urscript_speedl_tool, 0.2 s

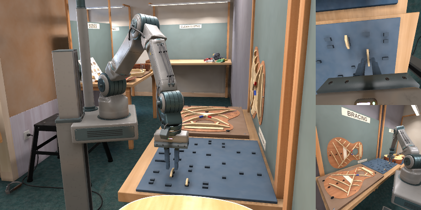R 36 438 912, 0 100 1, -98 0 20, 18. Base. Camera 482, -1 24 97, 100 3 0

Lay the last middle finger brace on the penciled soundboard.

speedl(in_tool([0.000, 0.000, 0.043, 0.00, 0.00, 0.00]), a=5)
rq_move(213)
set_base([0.000, 0.000, 0.00])
